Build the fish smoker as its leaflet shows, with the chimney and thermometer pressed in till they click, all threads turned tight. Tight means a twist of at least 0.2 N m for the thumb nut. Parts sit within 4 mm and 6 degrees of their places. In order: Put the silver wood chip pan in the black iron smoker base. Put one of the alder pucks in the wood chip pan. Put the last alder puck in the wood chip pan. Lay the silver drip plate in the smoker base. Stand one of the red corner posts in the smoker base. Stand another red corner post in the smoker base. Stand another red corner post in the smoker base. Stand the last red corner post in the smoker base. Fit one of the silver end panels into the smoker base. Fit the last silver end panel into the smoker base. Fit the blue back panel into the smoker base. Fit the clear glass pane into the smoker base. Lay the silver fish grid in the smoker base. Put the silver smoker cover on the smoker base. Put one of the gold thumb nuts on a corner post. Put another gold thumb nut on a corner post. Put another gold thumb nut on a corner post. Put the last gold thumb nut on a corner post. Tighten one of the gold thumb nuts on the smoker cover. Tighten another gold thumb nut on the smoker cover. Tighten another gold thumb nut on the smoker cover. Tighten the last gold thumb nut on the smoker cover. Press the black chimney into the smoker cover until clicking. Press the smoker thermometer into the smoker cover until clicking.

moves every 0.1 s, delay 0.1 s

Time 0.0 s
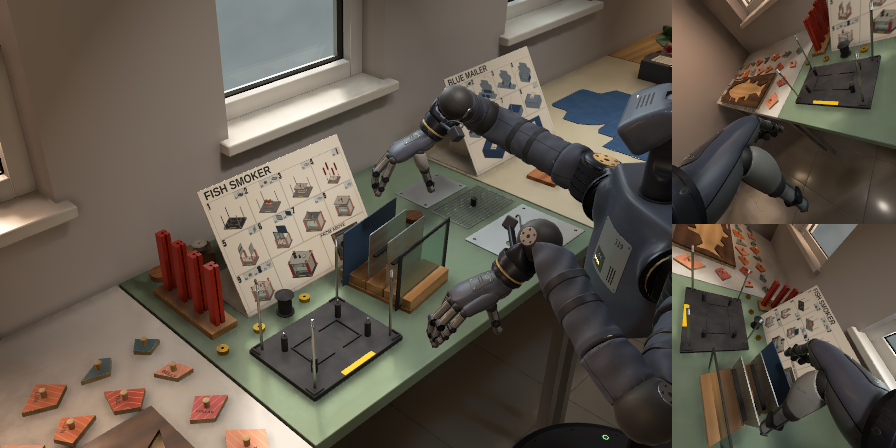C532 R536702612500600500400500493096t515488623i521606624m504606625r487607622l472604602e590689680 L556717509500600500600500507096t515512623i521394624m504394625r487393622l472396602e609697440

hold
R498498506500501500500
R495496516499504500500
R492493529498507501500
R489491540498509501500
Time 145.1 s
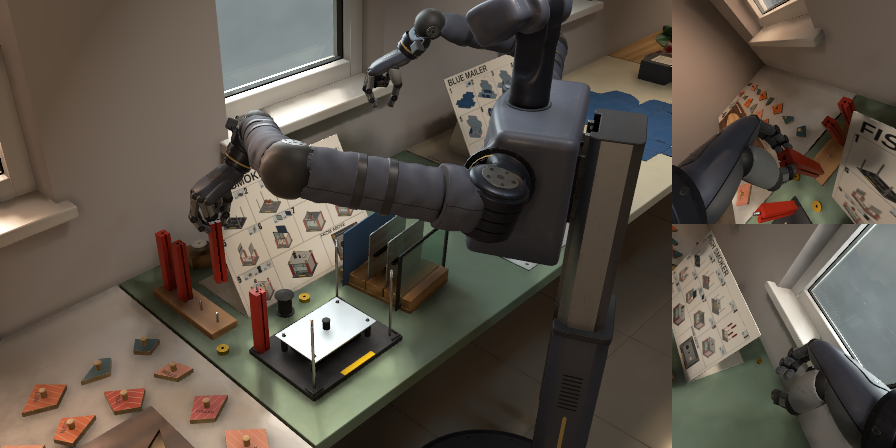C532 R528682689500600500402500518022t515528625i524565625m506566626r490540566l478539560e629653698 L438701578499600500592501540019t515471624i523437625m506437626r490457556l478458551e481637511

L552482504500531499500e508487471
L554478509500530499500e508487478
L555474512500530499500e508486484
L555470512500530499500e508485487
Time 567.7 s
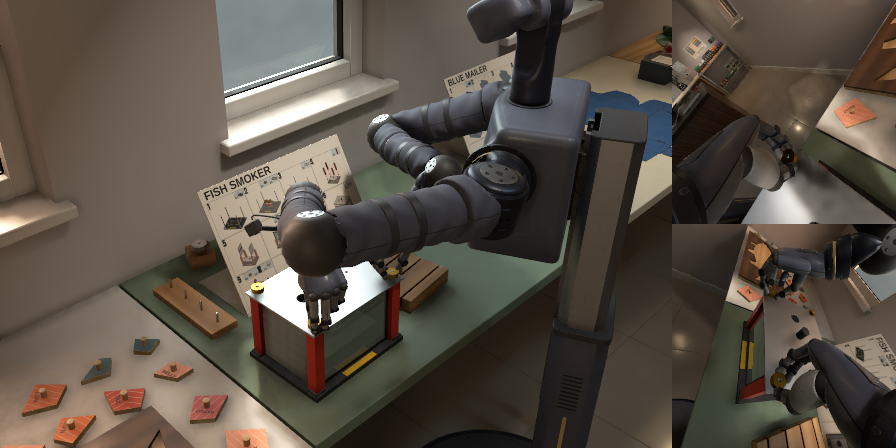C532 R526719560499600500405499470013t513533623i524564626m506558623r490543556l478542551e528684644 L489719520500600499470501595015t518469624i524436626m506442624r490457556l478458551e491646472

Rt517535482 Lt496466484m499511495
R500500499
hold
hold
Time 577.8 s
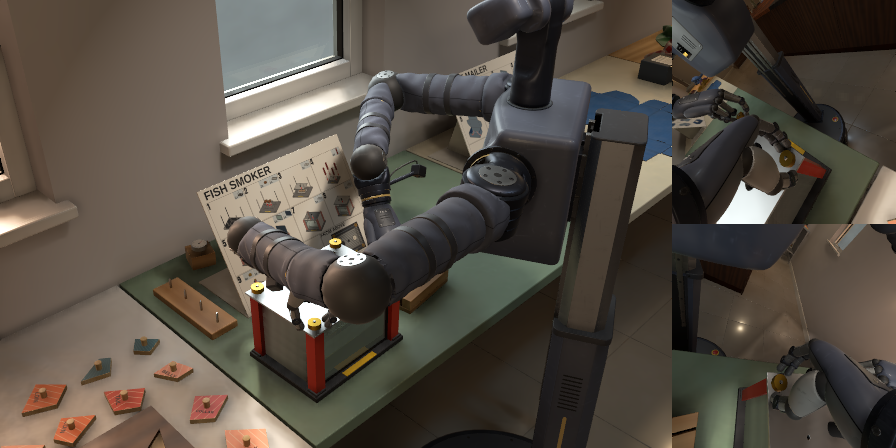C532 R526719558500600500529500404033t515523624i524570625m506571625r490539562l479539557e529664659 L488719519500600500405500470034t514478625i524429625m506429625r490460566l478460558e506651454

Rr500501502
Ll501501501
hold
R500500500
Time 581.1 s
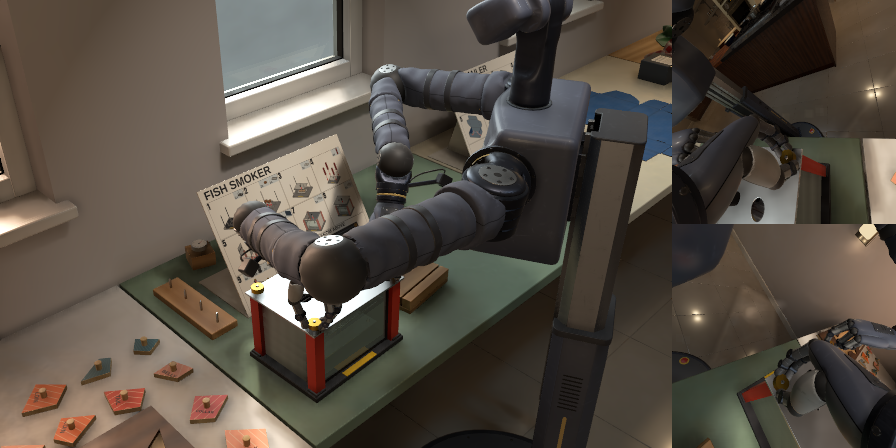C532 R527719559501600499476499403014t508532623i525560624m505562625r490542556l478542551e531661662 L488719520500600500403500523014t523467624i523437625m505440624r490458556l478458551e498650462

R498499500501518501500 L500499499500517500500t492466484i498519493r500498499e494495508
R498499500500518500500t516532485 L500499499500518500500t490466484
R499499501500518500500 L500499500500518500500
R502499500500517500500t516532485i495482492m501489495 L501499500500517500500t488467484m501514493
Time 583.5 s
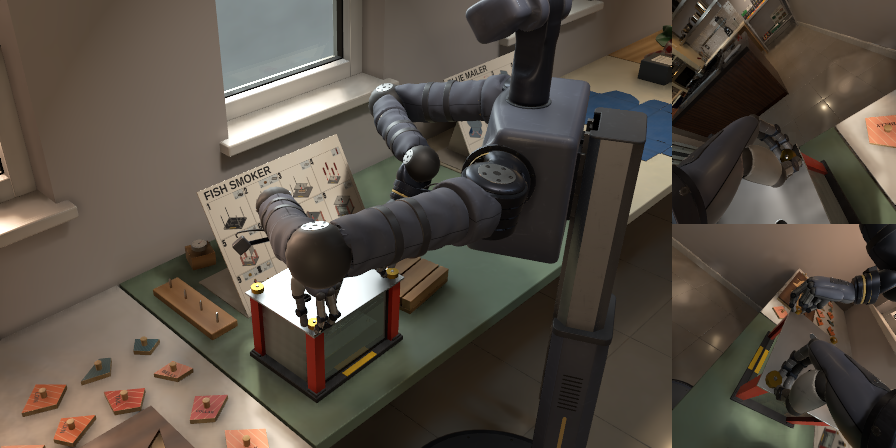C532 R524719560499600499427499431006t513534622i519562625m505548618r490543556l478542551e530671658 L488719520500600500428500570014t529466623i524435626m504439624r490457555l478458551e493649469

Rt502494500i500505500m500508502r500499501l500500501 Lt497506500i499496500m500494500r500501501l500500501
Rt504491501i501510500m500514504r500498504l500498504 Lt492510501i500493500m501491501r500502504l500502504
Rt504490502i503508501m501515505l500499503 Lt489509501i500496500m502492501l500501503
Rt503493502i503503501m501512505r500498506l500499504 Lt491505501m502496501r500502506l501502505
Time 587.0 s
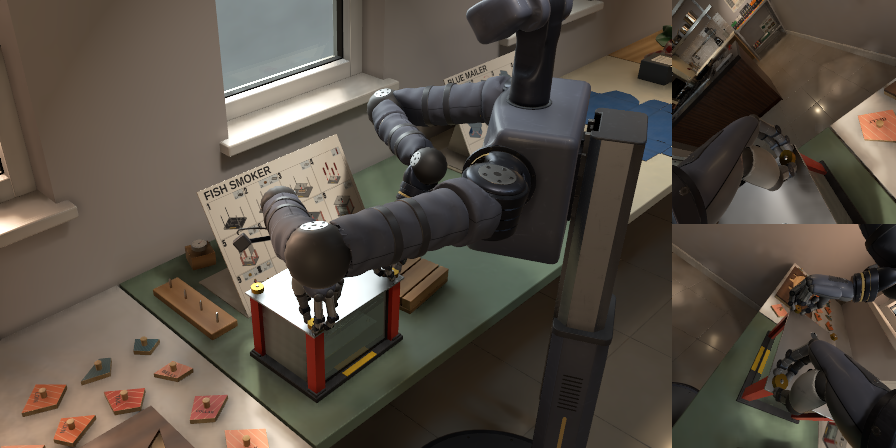C532 R527719559500600499423500437014t513532624i527560625m505561625r490541559l479540553e529673655 L488719519500600500436500576015t517469624i524439625m505438625r491459558l479460553e492649470

R501499500500513500500 L501499500500513500500m501517492r499499499l500499498
R501500499500514500500 L501499500500514500500
R500500500500514500500t510536483r499501499l500501499e495503485 L501499500500514500500t498465483m500515492r499499499
R500500500500514500500 L500499500500514500500
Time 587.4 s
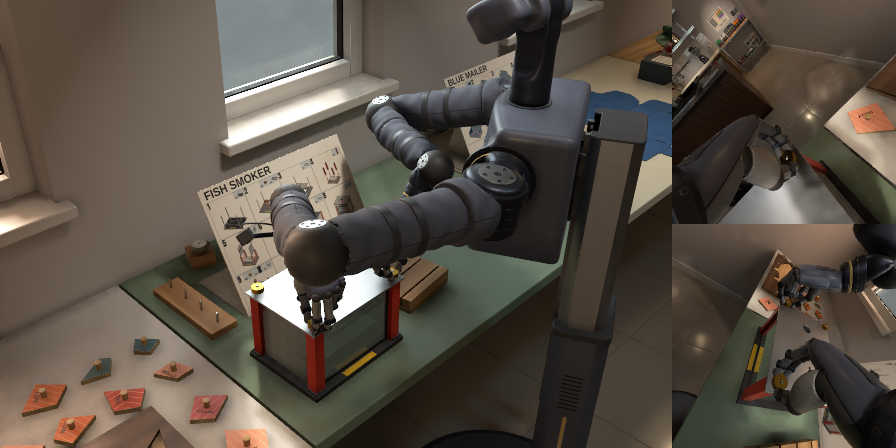C532 R527719559499600499412499452014t511532624i528559625m509562626r490541557l479541551e527676650 L488719519500600500450500587015t521469624i524438625m507439625r490458557l478458551e492649471

R500500500501514500500 L499499500500515500500t494465483m498514493r500499499e498494504
R500499500501514499500t514535483i493481492m496479490r500501499 L500499500500515500500
R500500500500513500500 L500499500500513500500e499489504
R501500500500511500500t516536482i493481491e500514487 L501499500500511500500t492467484m501514493
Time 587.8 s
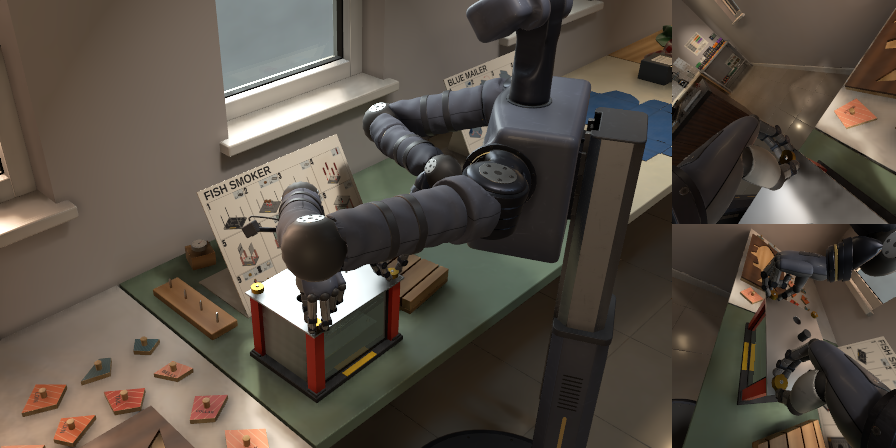C532 R526719559500600500404500471014t509532623i527559625m511562625r490542556l478542551e526677643 L488719519500600500470500595013t522467623i525439625m504440624r490457556l478458551e491647472

R501499500500507500500 L501499500500507500500
Rt519536482m493478489
hold
Rt521537481 Lt494467484i496520492
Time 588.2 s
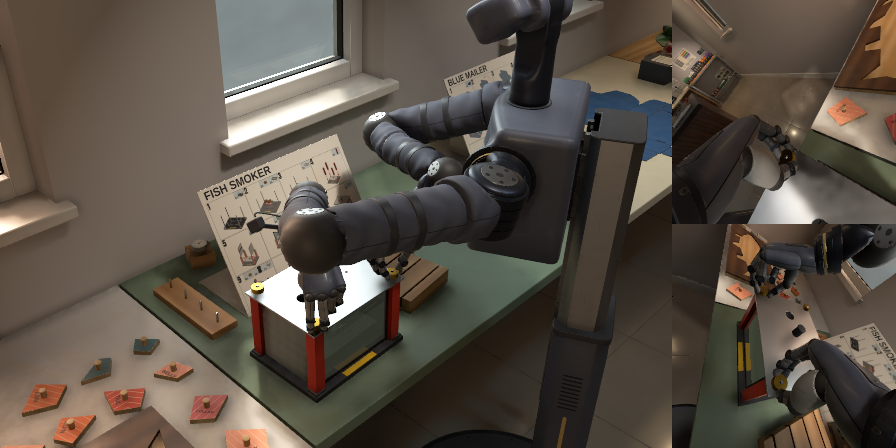C532 R526719559499600499402499481013t508532623i527558625m512562626r490543556l478542551e526681640 L488719520500600500480500598014t519468624i525438626m504440624r490457556l478458551e491645473

Rt515528489i494484493m494482491 Lt498475490i496515494m501511495
Rt506510498i497495499m497494498 Lt498491497i498505498m501504498
Rt500499500i500501500m501500500 Lt501501500i499499500m500499500
Rt500498500i501502500m502502500 Lt501502500i500498500m500498500
Rt501497499i501503499m502503499 Lt500502500i500497500m500496500
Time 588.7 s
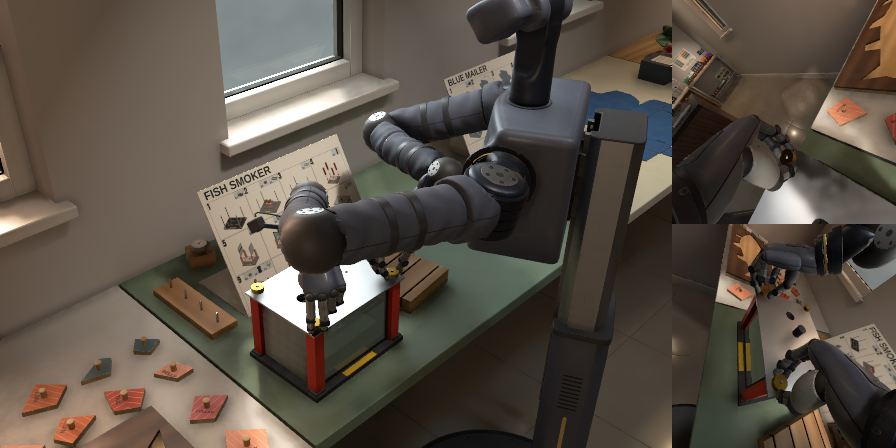C532 R526719559499600499402499481016t508531624i527560626m510564626r490543556l478542551e526681640 L488719520500600500480500598016t518469624i525437626m504440624r490457556l478458551e491645473

Rt501496499i500503499m501504499 Lt500503500i500496500m500496500
Rt504492500i499511499m499508499r500498504l500499504 Lt498507500i500493500m501491500r500500503l500502504
Rt505494501i498509500m496505500r500499503l500499503 Li499495500m501493501r500501504l500501503
Rt505497501i497506501r500498507l501498506 Lt498504501m502496501r500502507l501502506
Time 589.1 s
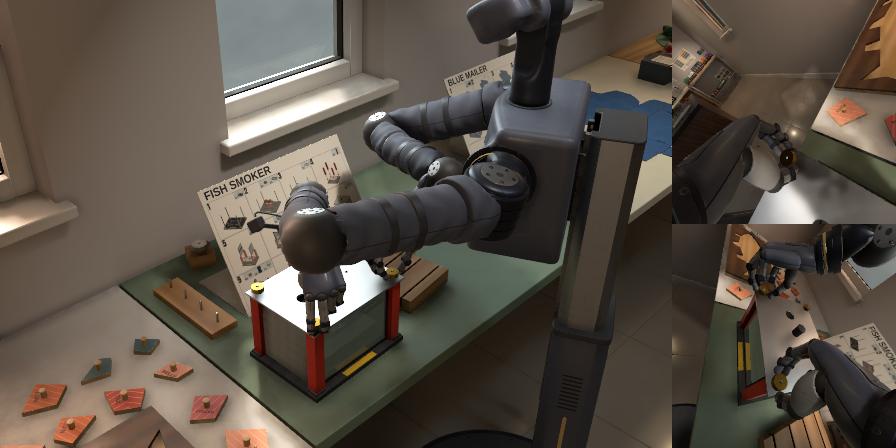C532 R526719559499600499402499481026t509526623i527565625m512569625r490542556l478541551e526681640 L488719519500600500480500598026t518473624i525432626m504434625r490457556l478459551e491645473

Rt503500501m496499500r500499504l500500503 Li499500500r500501504l501501503
Rl500500503 Lt499500500m501500500r500499503l500500502
Ri499499500r500500502l500500502 Lr500500502l500500502
Rt501500500r500500502 Lr500500502l500501502
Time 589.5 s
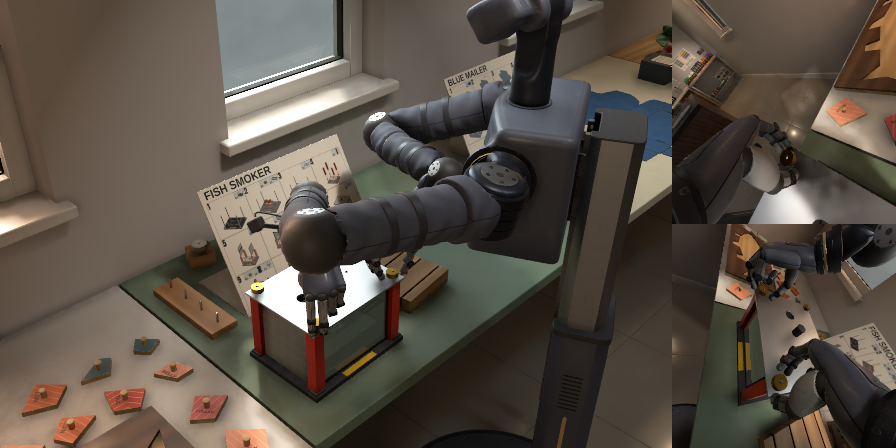C532 R526719559500600499402499481033t514523624i525571625m507571625r490540562l478540557e526681640 L488719520500600500480500598033t516477625i524429626m506430625r490458563l478460556e491645473

Rr500500502 Ll501501503
Rr500500502l501500501 Lr500500502
Rr500500502 Lr500501501
Lr500501501
R500500500500497500500l500499501
R500500500500493500500
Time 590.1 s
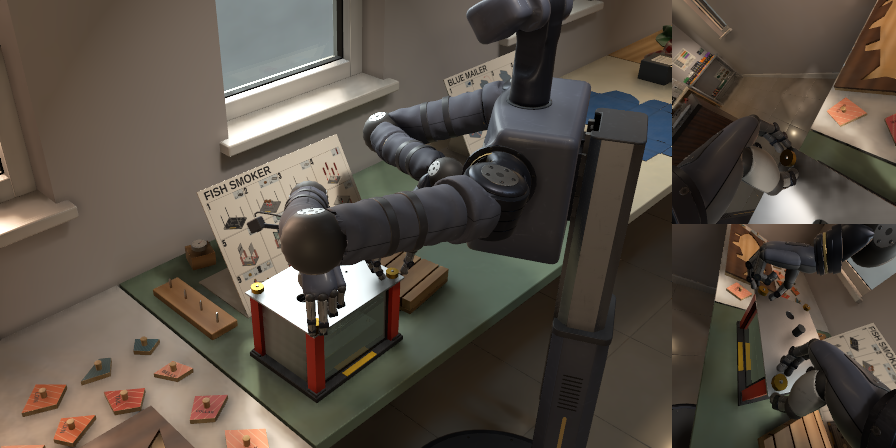C532 R526719559500600499402499481033t515523624i524570625m507571625r490540566l479540559e526681640 L488719519500600500480500598033t516477624i524430626m506429625r490459566l479461560e491645473

R500500500500486500500
R500500501500479500500
R501500501500471500500
R501500501500463500500
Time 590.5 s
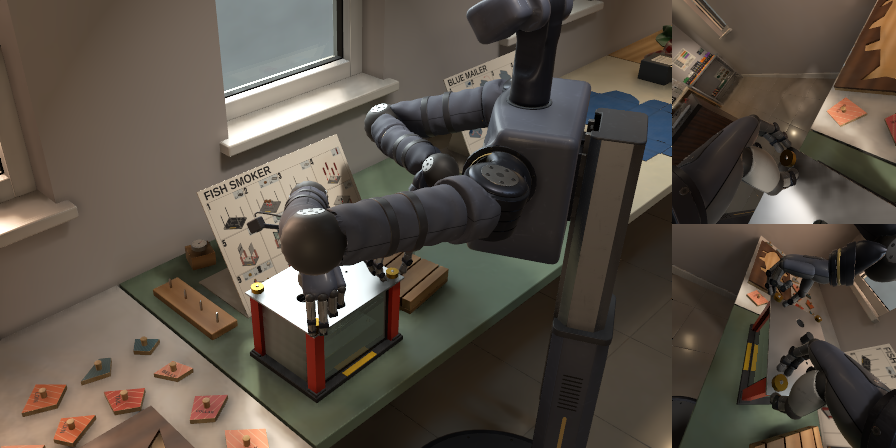C532 R526719559500600500410500457033t515523624i524570625m507571625r490540566l479539560e527679646 L488719519500600500480500598033t516477624i524430626m506429625r490460566l479461560e491645473

R500500501500458500500
R500500501500455499500
R499499500499458499500e506473521
R499499500499464500500
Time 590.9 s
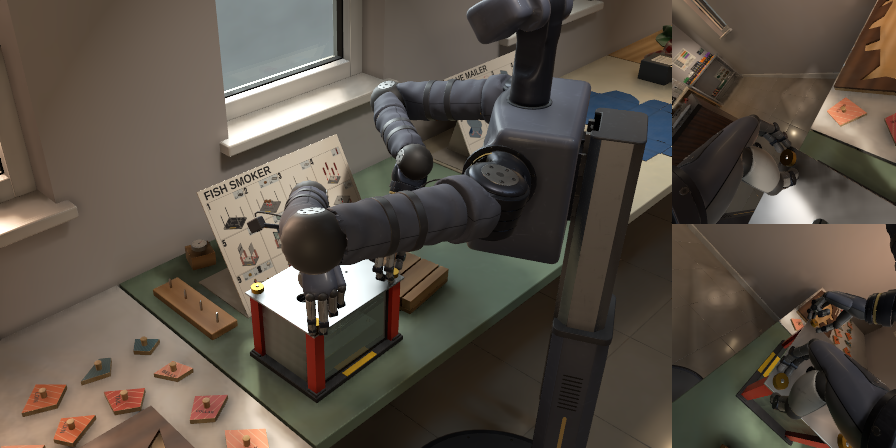C532 R527719559500600501453501412033t515523624i524570625m507571625r490540566l479539560e531670660 L488719520500600500480500598033t516477624i524430626m506429625r490460566l479461560e491645473

R499499500499471500500
R499500500499479500500
R500499500499487500500
hold
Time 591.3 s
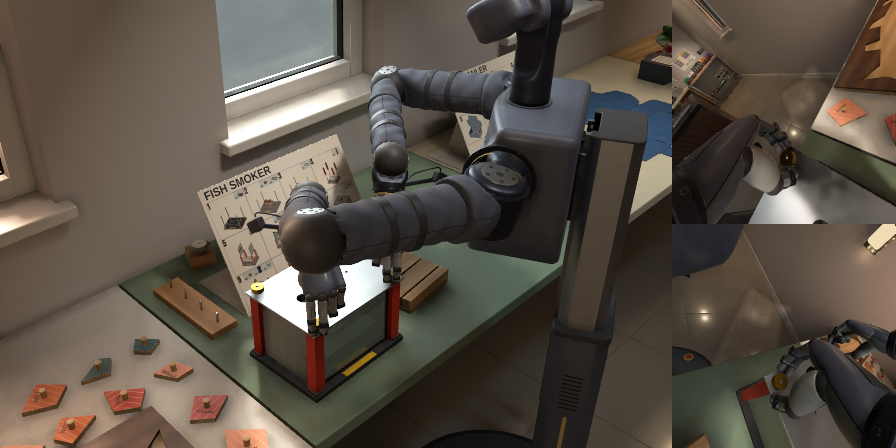C532 R526719559500600500490500401033t515523624i524570625m507571625r490540566l479539560e531662663 L488719519500600500480500598033t516477624i524430626m506429625r490460566l479461560e491645473

R500500500
R500500499500500499500
hold
R500500500
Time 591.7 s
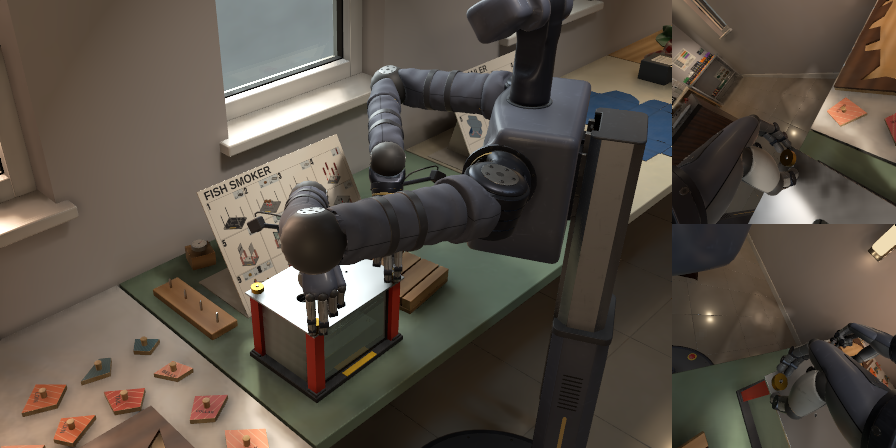C532 R526719559500600499492499400033t515523624i524570625m507571625r490540566l479539560e531662662 L488719520500600500480500598033t516477624i524430626m506429625r490460566l479461560e491645473

hold
Rt500505500i500495500m500495500
hold
R501500500500501500500i500495500m500495500
R501500500500502500500t500504500i500495500m500495500
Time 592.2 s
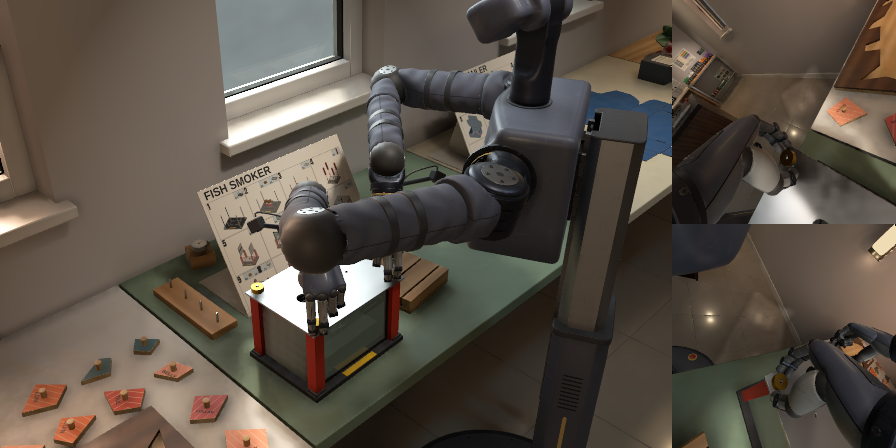C532 R526719559500600499492499400026t515526624i524567625m507567625r490540566l479539560e531662662 L488719520500600500480500598033t516477624i524430626m506429625r490460566l479461560e491645473

R500500500500502500500t500504500i500495500m500495500
Rt500504500i500499500m500495500
R500500501500502500500t501506499i499496499m499497499
Rt502520493i498489496m499491496r500500497l500501498
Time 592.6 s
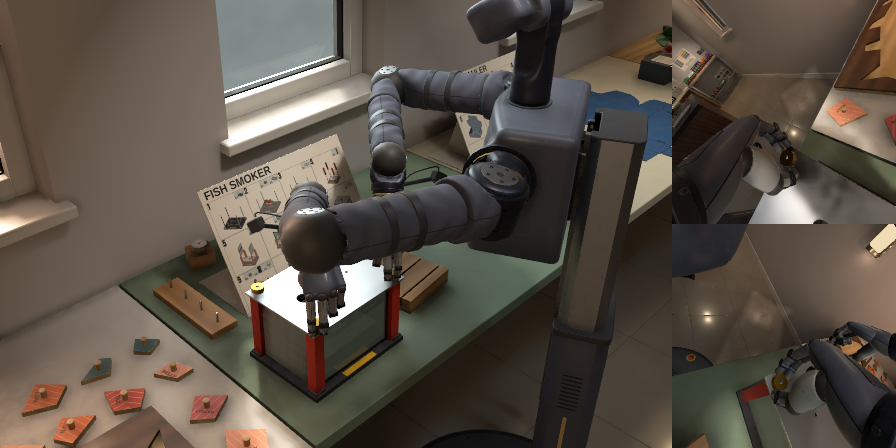C532 R526719559500600499490499401020t515529625i524564626m507563626r490540566l479539560e531662662 L488719519500600500480500598033t516477624i524430626m506429625r490460566l479461560e491645473

R500501501500502500500t503526490i498485495m499488494l501500497
Rr500500497l501501497
R500500500500501500500t503525491i497484495m499487495r500500497l501501497
R500500500500502500500r500500497
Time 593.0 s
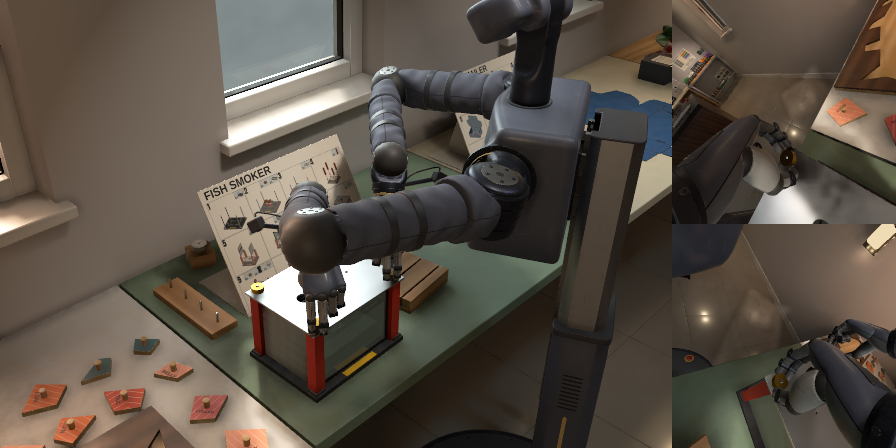C532 R526719559501600499487499401016t515531624i525563626m506562625r490540563l479539557e531662663 L488719520500600500480500598033t516477624i524430626m506429625r490460566l479461560e491645473

Rr500500497l500500498
R500500500501502500500t504525490r500500497l500500498
hold
R500500500500502501500r500501497l500501498
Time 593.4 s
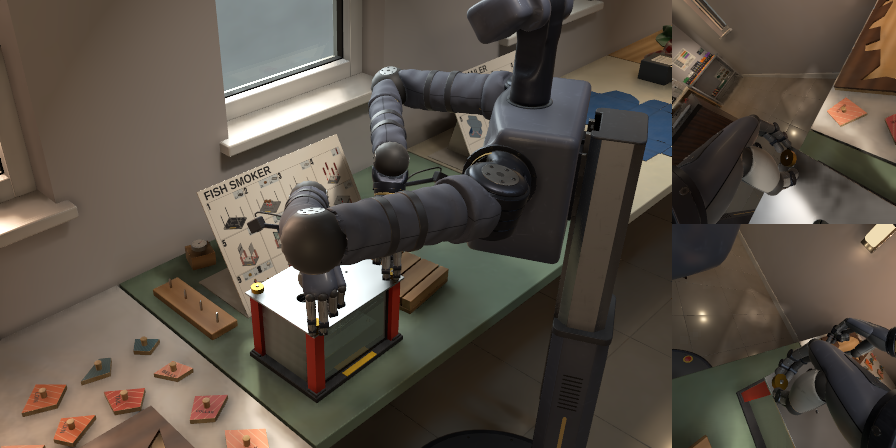C532 R526719559501600500485500401016t514531624i524563626m505561625r490540560l479540554e531663663 L488719519500600500480500598033t516477624i524430626m506429625r490460566l479461560e491645473

R500500501500504501500t505527489i497484494m500488494l500501498
R500500501500509500500t505526490i497485494e500499500
R500500500500513500500r500501499l500501499
R500500500500514500500t506529489i497483494m500486494
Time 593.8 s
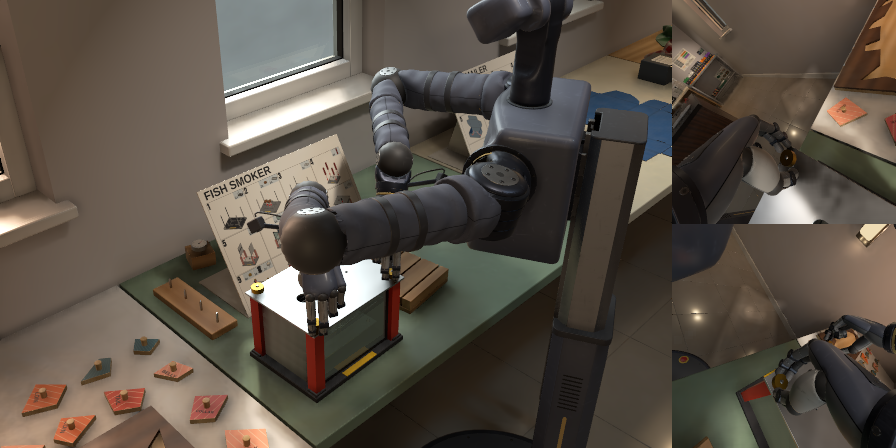C532 R526719559500600500478500403016t513531624i524562626m505562625r490541557l478541552e531663663 L488719519500600500480500598033t516477624i524430626m506429625r490460566l479461560e491645473

R500500501500514500500t508532486i497482493m500484492r499501499
R499500501500514500500t510535483i497481492m500482491r499501499
R499500501500514500500
R499500501500514500500t512535484
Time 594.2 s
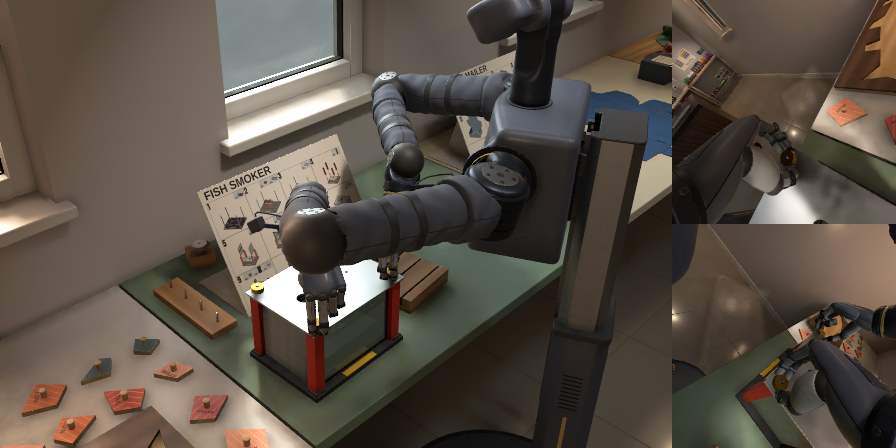C532 R527719559500600499458499409015t510532623i524561625m507562625r490542556l478542551e531666662 L488719519500600500480500598033t516477624i524430626m506429625r490460566l479461560e491645473

R500500501500514500500t513535484i496482493r500501500
R500499501501514500500
R500500501501514500500t516535484m496480490
R500500501500514500500
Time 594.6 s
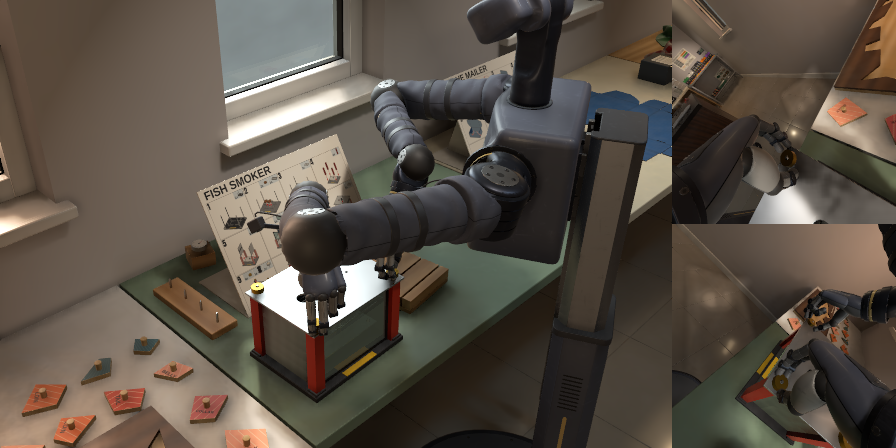C532 R527719559500600499441499419015t507532623i524560625m509563625r490543556l478542551e530670660 L488719519500600500480500598033t516477624i524430626m506429625r490460566l479461560e491645473

R499499501500514500500t520535483
R500500501501514500500
R501500500501514500500t521535483i496481492m499483492
R501499500500515500500e495503487
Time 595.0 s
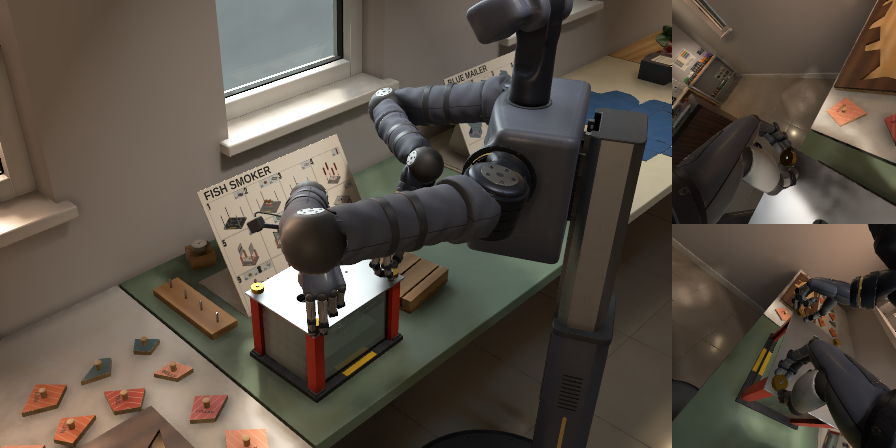C532 R526719559500600499426499433012t506533623i524561625m506560624r490543556l478542551e529673656 L488719520500600500480500598033t516477624i524430626m506429625r490460566l479461560e491645473

R501499500500514500500
R500500500501514500500t523535482i496480491m502486493
R500500500501511500500
hold
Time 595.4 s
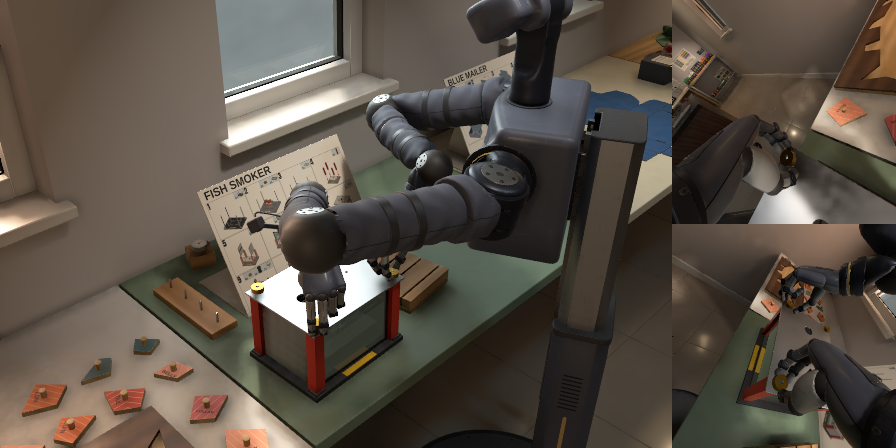C532 R527719559500600499414499449013t507533623i525561625m503559625r490543556l478542551e528675651 L488719520500600500480500598033t516477624i524430626m506429625r490460566l479461560e491645473

Rt515536482i495480491m500483491
hold
hold
Rt508519493i496489496m501491496
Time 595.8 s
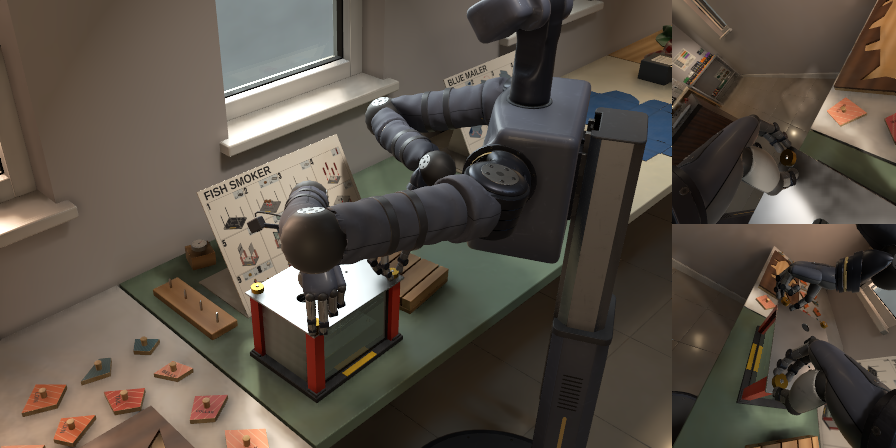C532 R527719559500600500412500452013t515532624i527560625m504561625r490543556l478542551e527676649 L488719520500600500480500598033t516477624i524430626m506429625r490460566l479461560e491645473

Rt499500500i499501500m501500500
Rt500499500i499502500m501502500
Rt501498500i500503500m500503500
R500500500500501500500t502497500i500504500m500504500
Rt502493500i500508500m500508501r500499502l500499501
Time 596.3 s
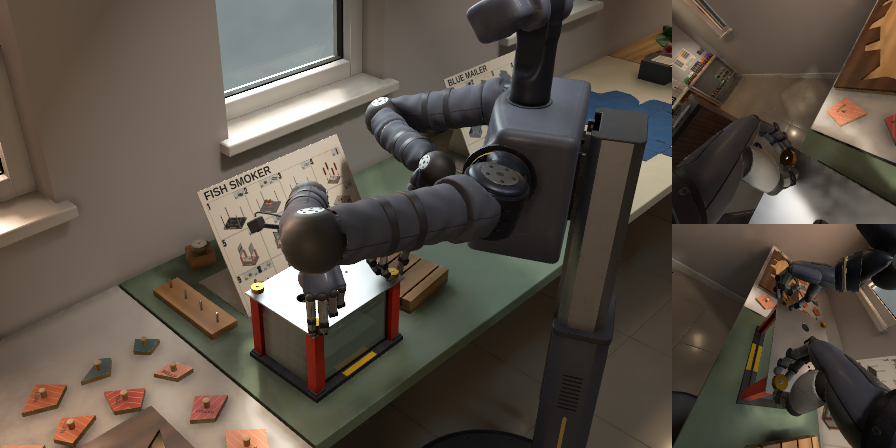C532 R526719559500600500412500453019t513529624i527563625m505563625r490543556l478542551e527676649 L488719519500600500480500598033t516477624i524430626m506429625r490460566l479461560e491645473

Rt501493500i498508500m501506500r500500504l501498505
Rt500496500i497505500r500499504l500499503
Rm501501500r500497504l501498504
Rt500501500m501501500r500498504l501498503
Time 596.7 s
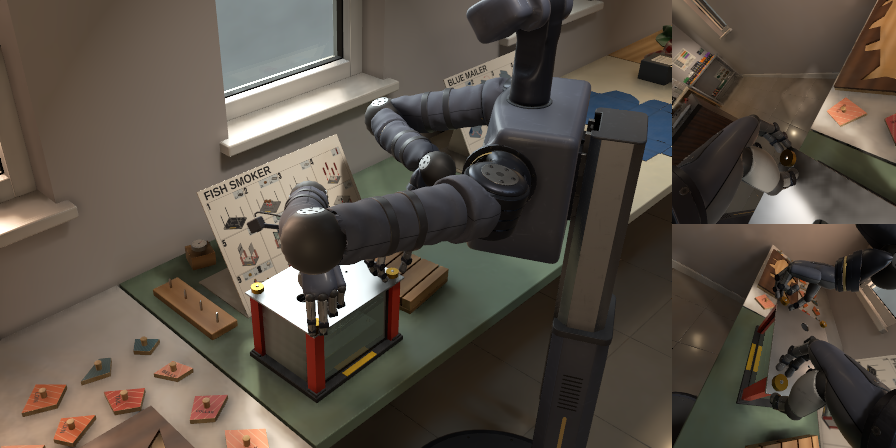C532 R526719559500600500412500453033t515522624i525571625m505570625r490542560l478540555e527676649 L488719519500600500480500598033t516477624i524430626m506429625r490460566l479461560e491645473

Rr500499505
Rl500500502
hold
Rr500500501l500500501
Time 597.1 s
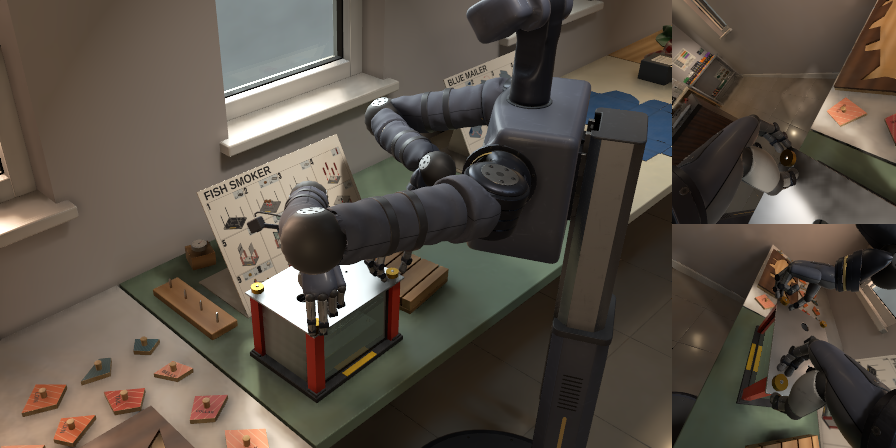C532 R526719559500600500412500453033t515523624i524571625m506571625r490540565l479539558e527676649 L488719520500600500480500598033t516477624i524430626m506429625r490460566l479461560e491645473

Rl500500501
R500495500t500491500i500509500m500509500 L500494500
R500486500t500487500i500512500m500513500 L501483500
R499482501 L501473501500499500500
R496485503500499500500 L502468502500497500500e505477498
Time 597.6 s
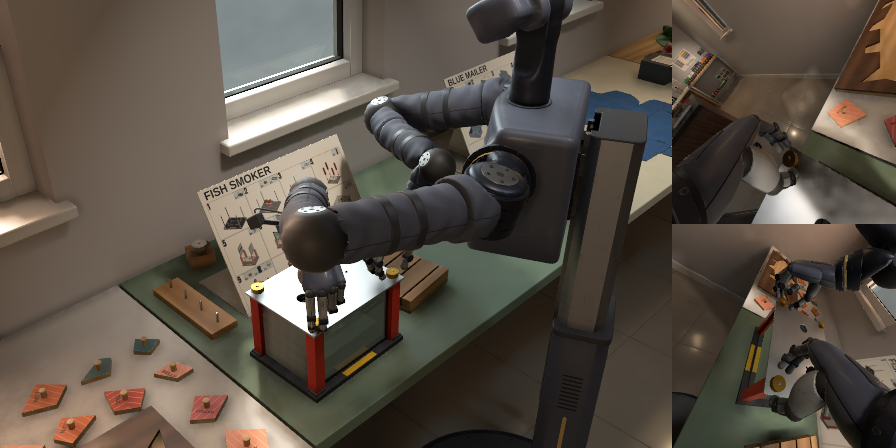C532 R526716559500600500412500453047t515516624i524578625m506578625r490540566l478539559e527675649 L488716520500600500480500598033t516477624i524430626m506429625r490460566l479461560e492644472

R487489507500498499500 L504469504500493500500e504476501
R476492512500497499500 L506475507500488499500e503482501
R465493518500495499500 L507485510501483499500
R455494523499493498500 L509494512502477499500
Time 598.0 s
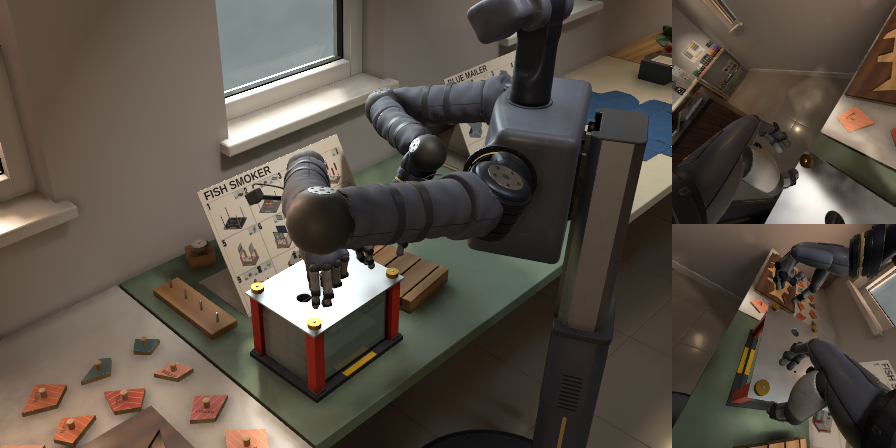C532 R521711561500600500413500451058t515510624i524583625m506584625r490540566l478539559e528671654 L490703521500600501470499595033t516477624i524430626m506429625r490460566l479461560e493635472

R447494526499492498500e516487531 L510500513502473499500
R444494527499491498500 L509506513502470498500
R444494527500490498500 L508510513503469499500
R445495527500490498500 L506512513503469499500e502505495
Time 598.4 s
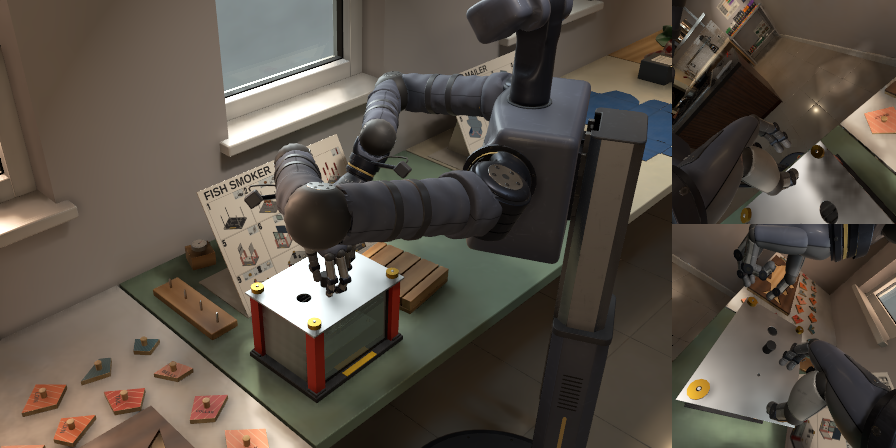C532 R499708572504600499419503441058t515510624i524583625m506584625r490540566l478539559e534666666 L494702527501600503436498576033t516477624i524430626m506429625r490460566l479461560e493635473

R447495525500491499500 L503512512502469499500e502510493
R450496524500491499500 L500512511502469500500
R454497522500490499500 L498513510502470501500
R458498520500489499500 L494512509502470501500
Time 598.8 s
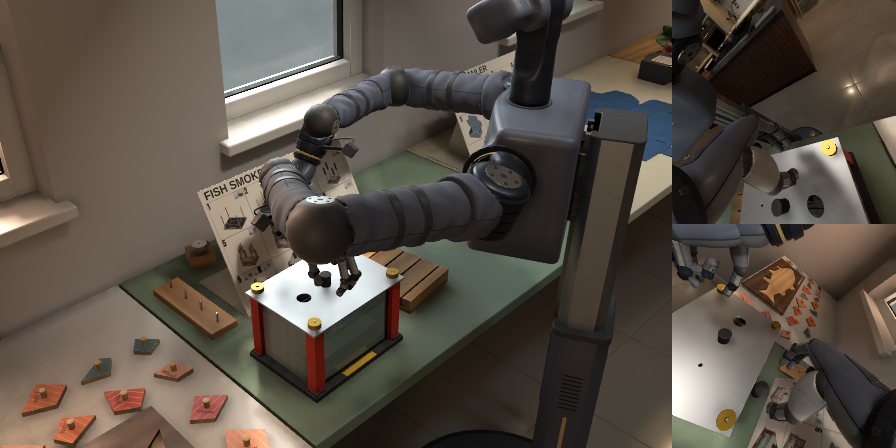C532 R476706583507600500429505430058t515510624i524583625m506584625r490540566l478539559e534664667 L495708532499600506408497538033t516477624i524430626m506429625r490460566l479461560e493640470

R465500516500488500500 L490509508502469501500
R473503512500488500500 L486507507502469501500e509505486
R482508507500488500500 L483505505502470501500e509502488
R490514502500486501500 L480503504501471501500e509502488
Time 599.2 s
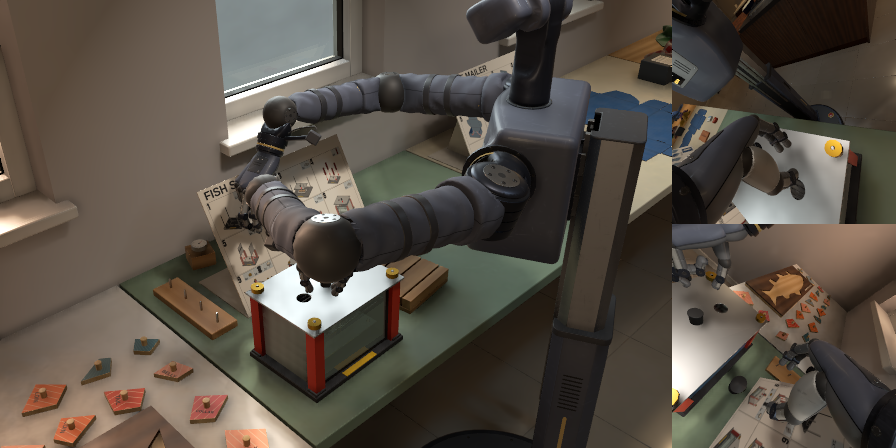C532 R460706590509600501442506419058t515510624i524583625m506584625r490540566l478539559e530665660 L491712536494600507400495492033t516477624i524430626m506429625r490460566l479461560e496643465

R500525497500483502500 L478501503501472501500e508502490
R509537492499479503500 L474498502500472501500
R516546488499477504500 L472496500500471501500
R518547487499478504500e504526492 L469495498500470500500
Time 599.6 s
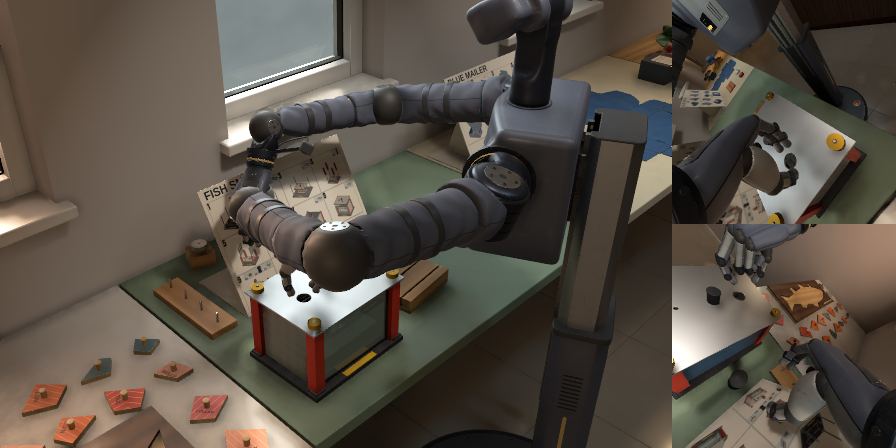C532 R459717589506600502465504406058t515510624i524583625m506584625r490540566l478539559e528672654 L481713537491599504413494451033t516477624i524430626m506429625r490460566l479461560e499644461

R517542488498481503500e504522492 L468493497500470500500
R515535490498485502500 L467491495500470500500
R512528493499489501500 L468489493500469500500
R508519495499492501500 L470487492500469500500
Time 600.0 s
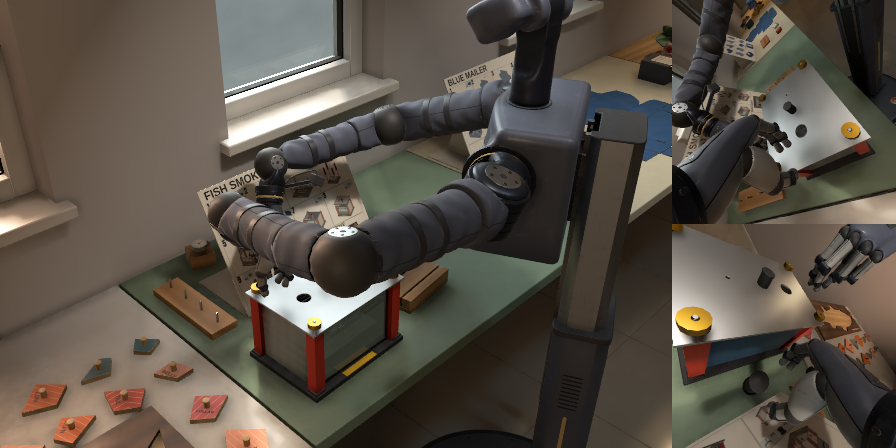C532 R466736584501600501493501400058t515510624i524583625m506584625r490540566l478539559e530682651 L467710536491600500444494417033t516477624i524430626m506429625r490460566l479461560e502644458

R505511497499495501500 L474485491500469500500e509495492
L479484489500469499500e511493491
L484483487501470499500
L490483485501470499500
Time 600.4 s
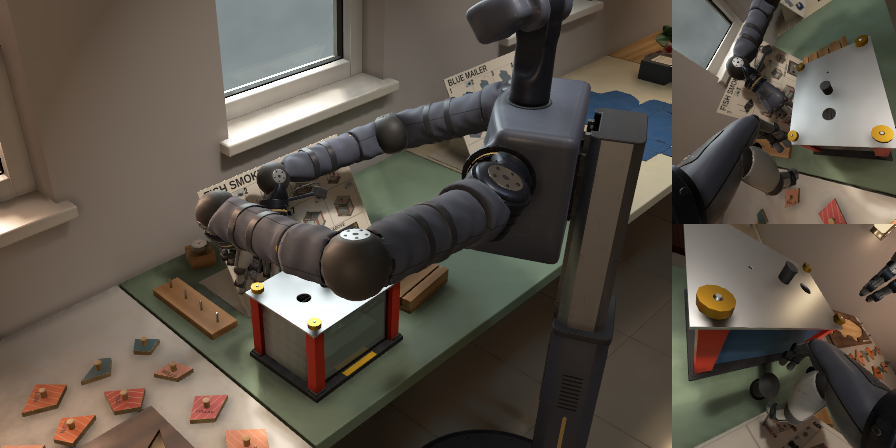C532 R469741582500600500501500400058t515510624i524583625m506584625r490540566l478539559e531686649 L455704531493600496488495401033t516477624i524430626m506429625r490460566l479461560e506643454

L495482484501469499500
L500481483501470499500
L505480483502470499500
L508480482502470499500
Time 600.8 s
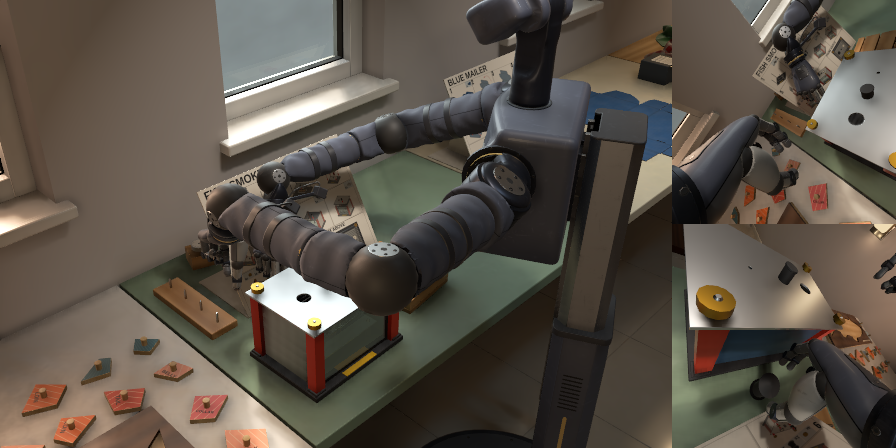C532 R469741582500600500501500400058t515510624i524583625m506584625r490540566l478539559e531686649 L452696524497600495533497406033t516477624i524430626m506429625r490460566l479461560e515644447

L511481482502472499500
L513481482502473499500
L512483484502476499500
L511486486501480499500
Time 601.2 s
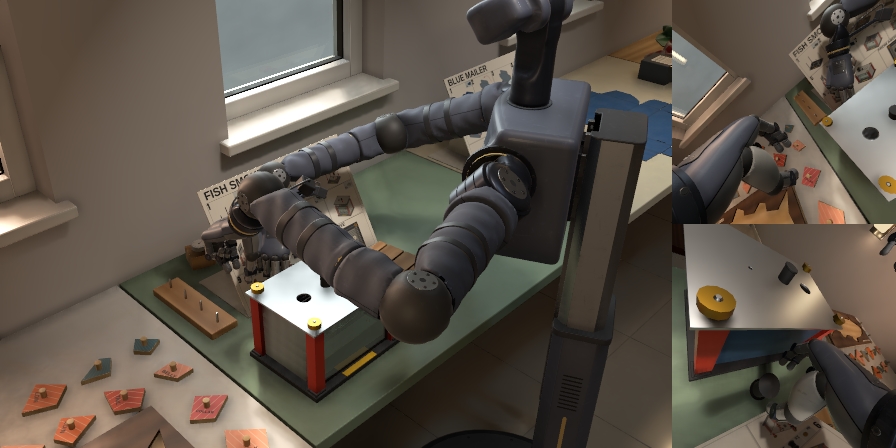C532 R469741582500600500501500400058t515510624i524583625m506584625r490540566l478539559e531686649 L457687516499600498569499428033t516477624i524430626m506429625r490460566l479461560e525651440

R500500500 L509489490501485499500
L506492493501489500500
L504496496500493500500
hold
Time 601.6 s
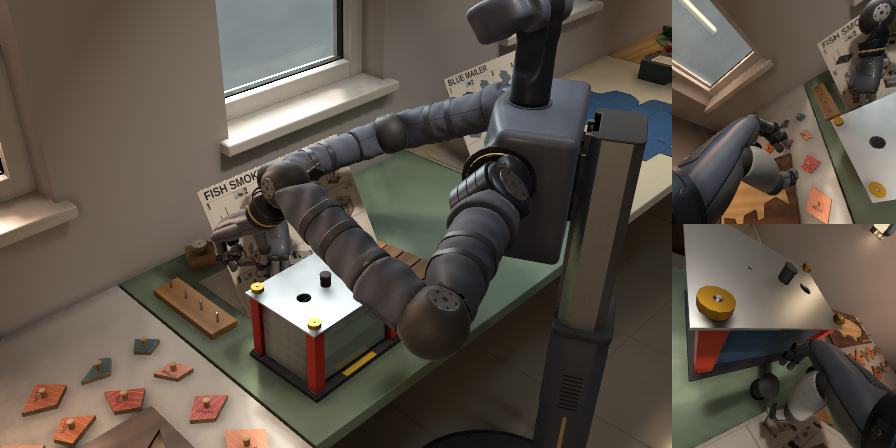C532 R469741582500600500501500400058t515510624i524583625m506584625r490540566l478539559e531686649 L461682512500600501585500447033t516477624i524430626m506429625r490460566l479461560e530655438

hold
L500500500
hold
R501504499t500501500m500499500
R501510499
